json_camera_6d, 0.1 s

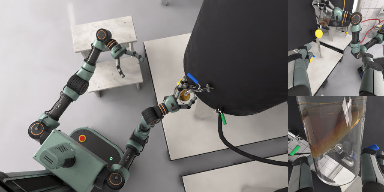R 239 -11 1128, 89 -46 3, -40 -79 -46, 78, tips 0 -31 143, 12 27 146, -12 103 128. L -65 -160 1263, 66 75 -2, -74 65 -19, 125, tips 0 72 146, 12 -71 147, -12 -70 147. Camera 1802, 0 -28 -96
{"right": {"position": [0.239, -0.011, 1.128], "rotation": [-0.237, -0.399, 0.886, -0.401, -0.791, -0.463], "gripper": 0.078, "thumb": [0.000, -0.031, 0.143], "index": [0.012, 0.027, 0.146], "middle": [-0.012, 0.103, 0.128]}, "left": {"position": [-0.065, -0.160, 1.263], "rotation": [0.125, -0.138, -0.982, -0.737, 0.650, -0.185], "gripper": 0.125, "thumb": [0.000, 0.072, 0.146], "index": [0.012, -0.071, 0.147], "middle": [-0.012, -0.070, 0.147]}}

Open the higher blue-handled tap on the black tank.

{"right": {"position": [0.239, -0.011, 1.128], "rotation": [-0.240, -0.401, 0.884, -0.398, -0.790, -0.466], "gripper": 0.063, "thumb": [0.000, -0.015, 0.140], "index": [0.012, 0.006, 0.141], "middle": [-0.012, 0.104, 0.126]}, "left": {"position": [-0.065, -0.160, 1.263], "rotation": [0.125, -0.138, -0.982, -0.737, 0.650, -0.185], "gripper": 0.125, "thumb": [0.000, 0.072, 0.146], "index": [0.012, -0.071, 0.147], "middle": [-0.012, -0.070, 0.147]}}
